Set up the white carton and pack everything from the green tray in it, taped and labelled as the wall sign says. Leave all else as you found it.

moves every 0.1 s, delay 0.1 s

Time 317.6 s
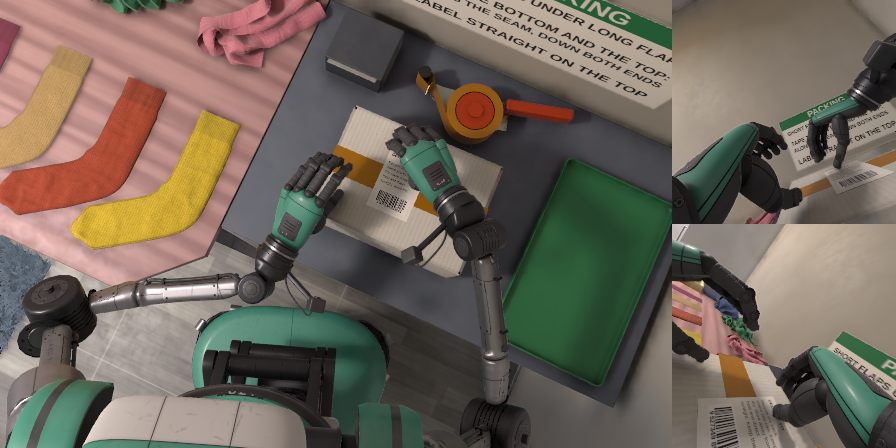C583 R521759310470583548459444572019t510526625i521560625m504560625r488561622l473563609e561763194 L492754299555547569487586451060t515491624i521416625m504416625r487416622l473413610e378755242

R500506500t505505499 L473483522
R500500500t504502500 L479487517
R500493500 L490494509
R496489490t501499501
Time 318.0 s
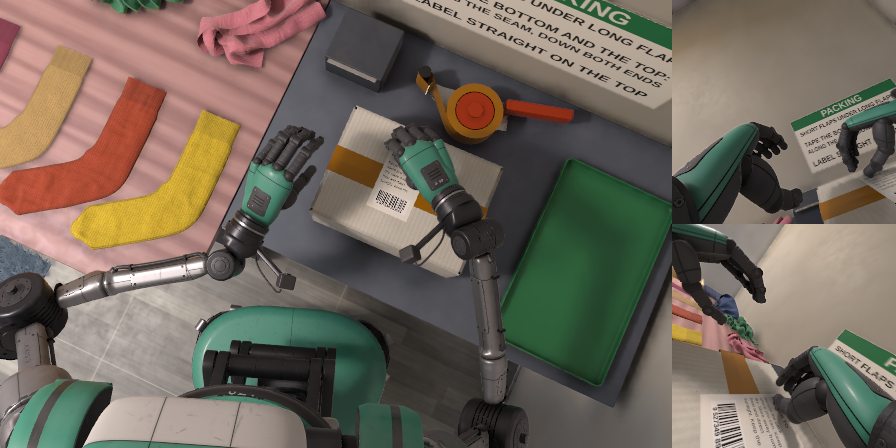C583 R521761310470583548459444572011t515534624i521560625m504560625r488561622l473563609e561763193 L483749306555547569487586451060t515491624i521416625m504416625r487415622l473413610e371750242

R488491471t499499500
R482497458
R481503457
R486507469
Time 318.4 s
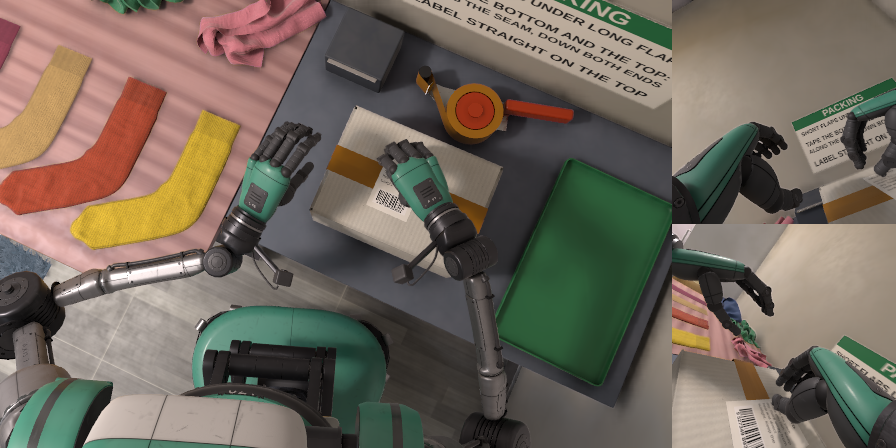C583 R516758298470583548459444571012t515533624i521560625m504560625r488561622l473563609e560763181 L483748306555547569487586451060t515491624i521416625m504416625r487415622l473413610e371750242

R493510486
R498509497
hold
R500498500
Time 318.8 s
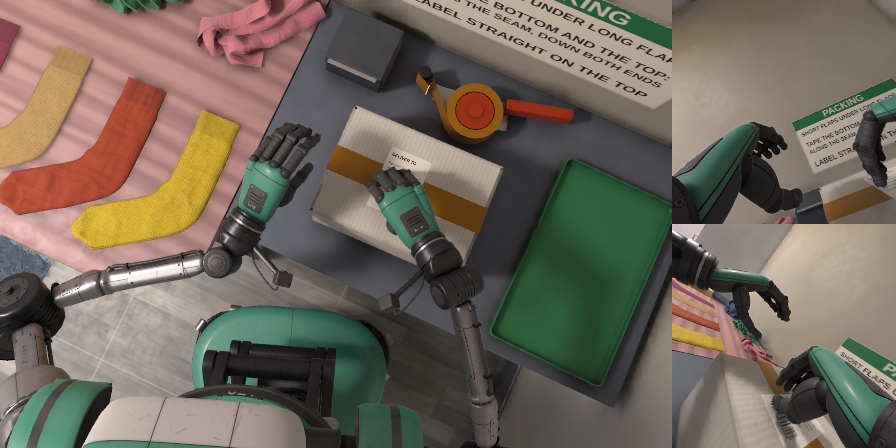C583 R513761292470582548459443571010t515535624i521560625m504560625r488561622l473563609e559763176 L483748307555547569487586451060t515491624i521416625m504416625r487415622l473413610e371750242

R500492500t499498501
R505489498
R515491493
R522497490
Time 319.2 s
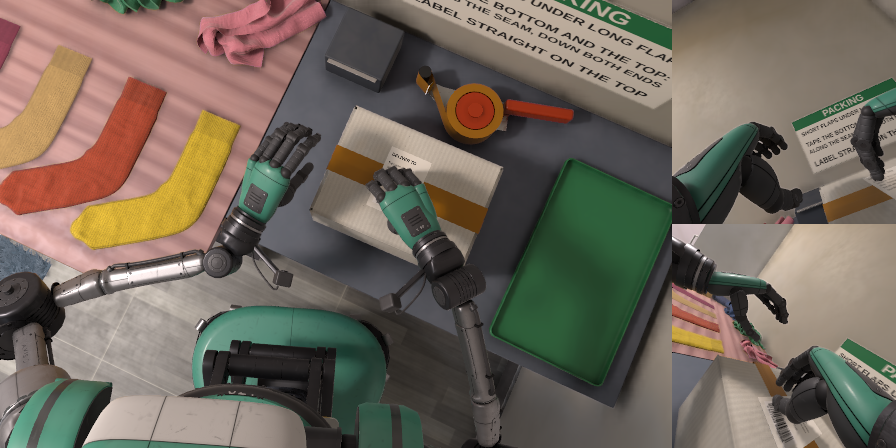C583 R514758291470583548459444572012t515533625i521560625m504560625r488561622l473563609e560762175 L482749307555547569487586451060t515491624i521416625m504416625r487415622l473413610e371750242

R522504490e500495483 L500499499
R516508493e497499486
R508510497
R502508500
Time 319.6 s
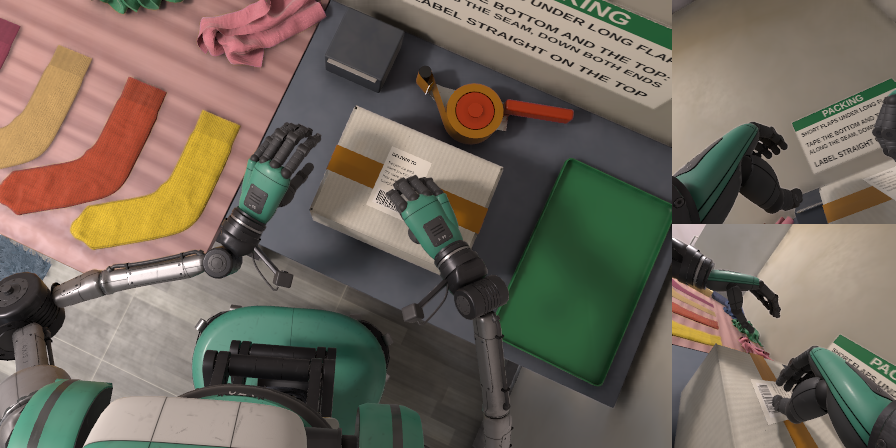C583 R522759287470582548459443571012t515533625i521560625m504560625r488561622l473563609e560760170 L483748306555547569487586451060t515491624i521416625m504416625r487415622l473413610e371750242

hold
R499499500t500499500
R499492500t500498500
R504489511
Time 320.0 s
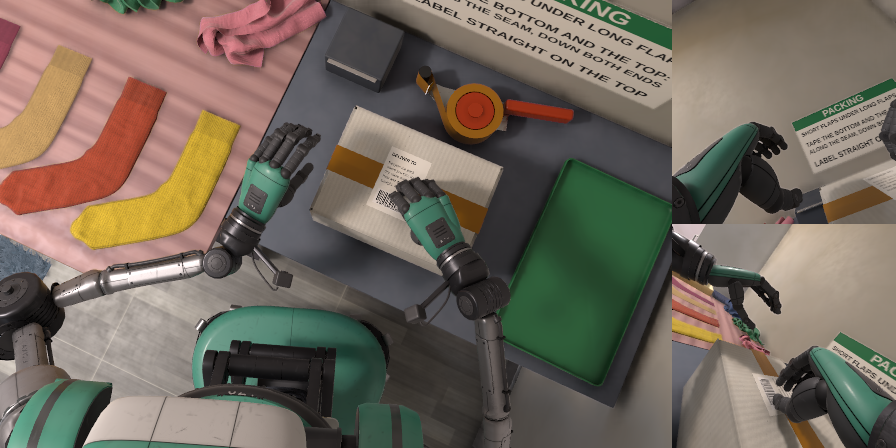C583 R522760287470583548459444572011t515534624i521560625m504560625r488561622l473563609e560760170 L482748306555547569487586451060t515491624i521416625m504416625r487415622l473413610e371750242

R513492530
R518498541
R519503542
R514507531
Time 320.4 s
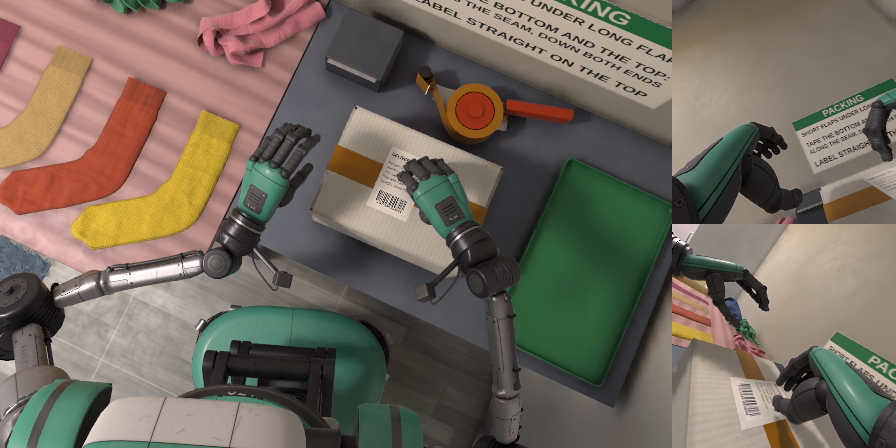C583 R528758300470583547458444572012t515533624i521560625m504560625r488561622l473563609e565759185 L482748306555547569487586451060t515491624i521416625m504416625r487415622l473413610e371750242

R506509514501501500500
R501507503
R500503499
R500497500
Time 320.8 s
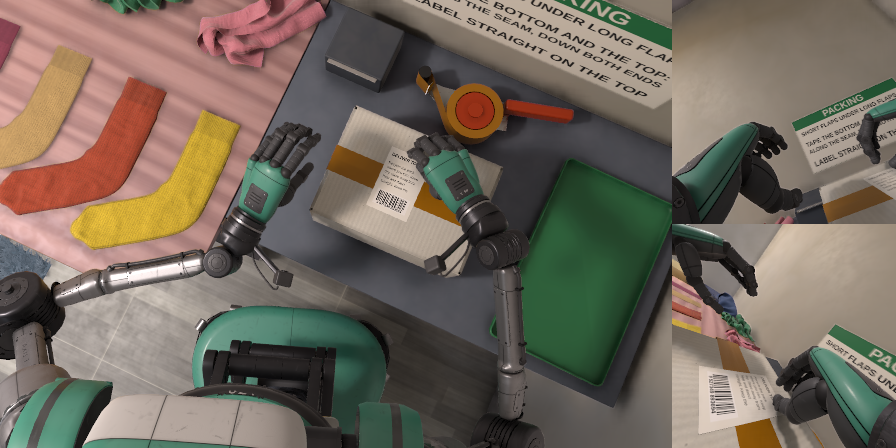C583 R531761306470582548459443571011t515534624i521560625m504560625r488561622l473563609e565760187 L482748306555547569487586451060t515491624i521416625m504416625r487415622l473413610e371750242

R500487500
R500484500
R500490500
hold
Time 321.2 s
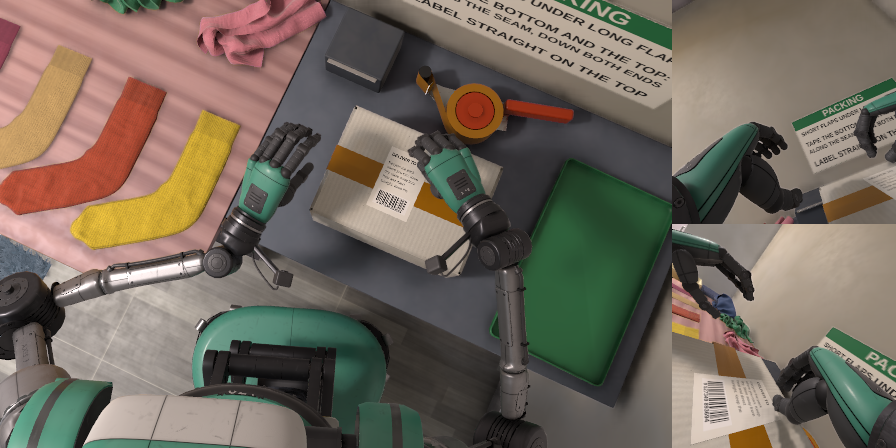C583 R530756306470582548459443572012t515533624i521560625m504560625r488561622l473563609e566759188 L483748306555547569487586451060t515491624i521416625m504416625r487415622l473413610e371750242

hold
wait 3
L499499499
hold
hold
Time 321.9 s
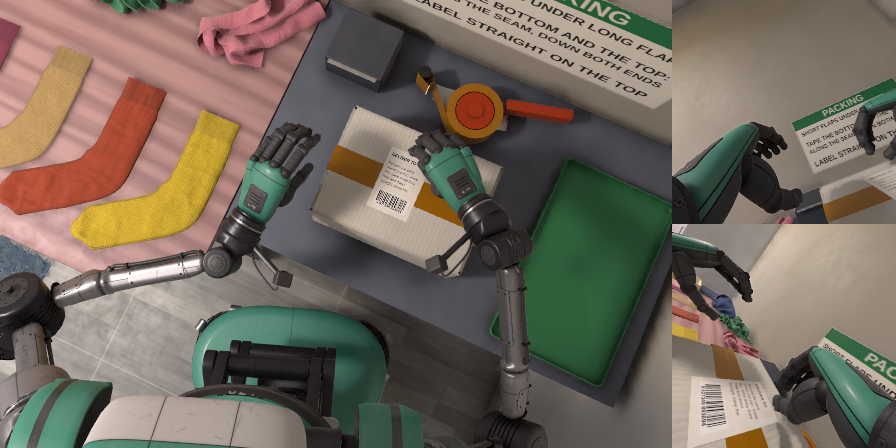C583 R531756306470582548459443572012t515533624i521560625m504560625r488561622l473563609e566758188 L482748306555547569487586451060t515491624i521416625m504416625r487415622l473413610e370750242

hold
R500488499t500494500i500506500m500506500r500506500l500506500
R500475499t500488500i500512500m500512500r500512500l500512500
R500464496t500484500i500516500m500512500l499515500
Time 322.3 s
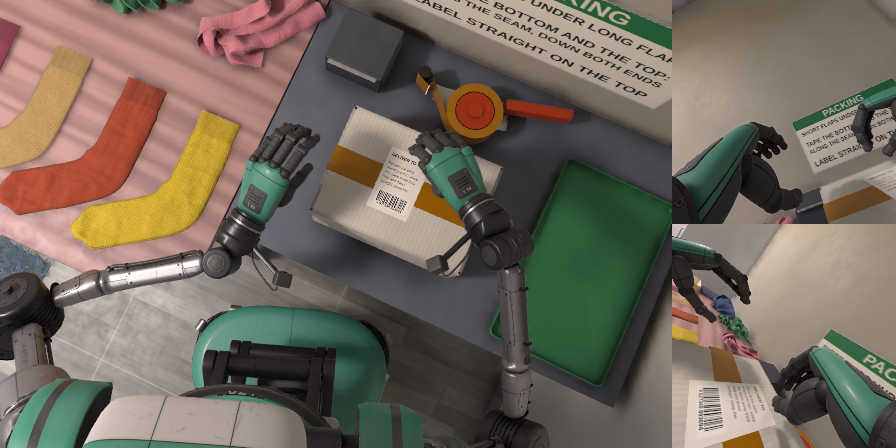C583 R531753306470582548459443572018t515530624i521563625m504563625r488564622l473566609e567758189 L482748306555547569487586451060t515491624i521416625m504416625r487415622l473413610e370750242

R501460491t500482500i500518500m500514500r500514500l500516500
R502459487t500486500i500513500m500514500r500512500l501510500
R503459485t500492500r500511500 L500500499
R503459484l500504500
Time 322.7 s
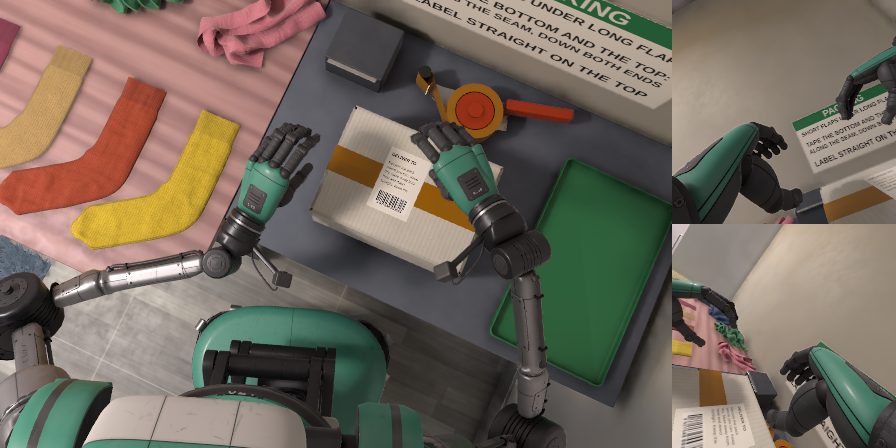C583 R531734301471582548459443572058t515510624i521583625m504583625r488582622l473584609e572752192 L482748306555547569487586451060t515491624i521416625m504416625r487415622l473413610e370750242

R502462486
R501476492
R500491497
hold
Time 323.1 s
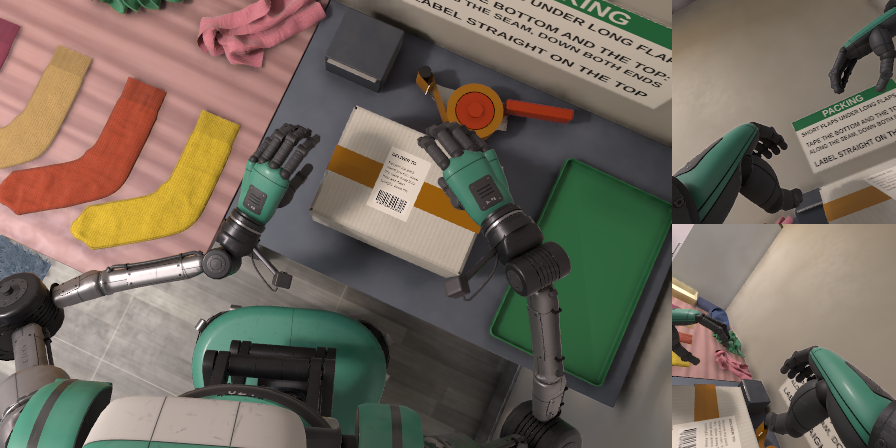C583 R532724297471583548459444572060t515509624i521584625m504584625r488585622l472587610e575748193 L482748306555547569487586451060t515491624i521416625m504416625r487415622l473413610e370750242

hold
hold
hold
hold
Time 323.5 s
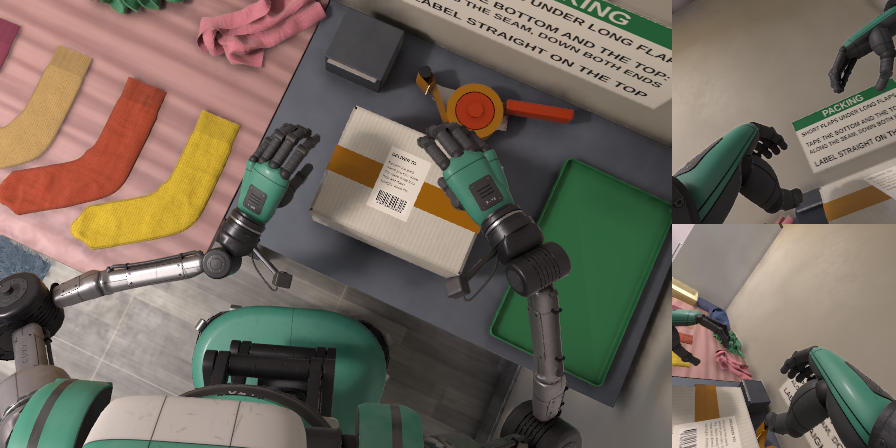C583 R532724297470583548459444572060t515509624i521584625m504584625r488585622l472587610e575748193 L482748306555547569487586451060t515491624i521416625m504416625r487415622l473413610e370750242

hold
hold
hold
hold
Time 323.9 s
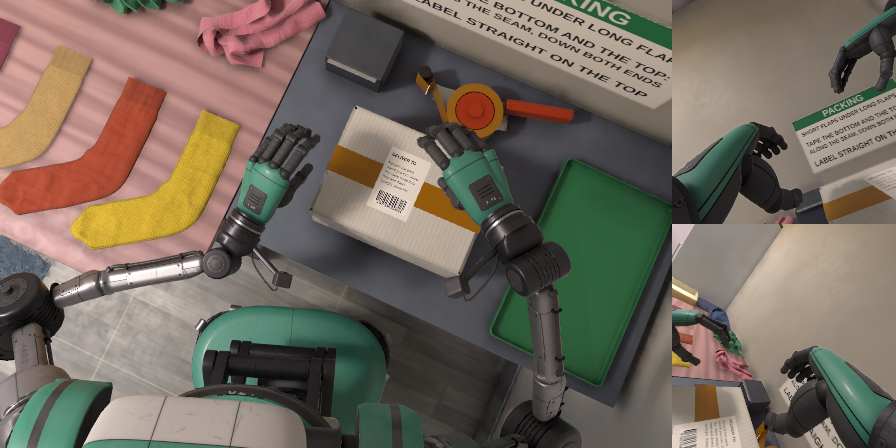C583 R532724297470583548459444572060t515509624i521584625m504584625r488585622l472587610e575748193 L482748306555547569487586451060t515491624i521416625m504416625r487415622l473413610e370750242

done
